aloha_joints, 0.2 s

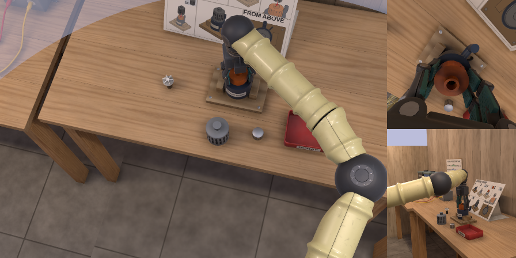R joints 102 1 84 71 -77 -89 -149, 786 243 114, 0 0 -100, 61 -79 0, 56. Torso joints 495. Camera 148 -124 1507, 28 26 -92, 52 -85 -8
[1.780, 0.015, 1.471, 1.231, -1.342, -1.547, -2.598, 0.50, 0.495]

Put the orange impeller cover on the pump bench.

[1.796, 0.013, 1.488, 1.227, -1.332, -1.572, -2.595, 0.42, 0.496]
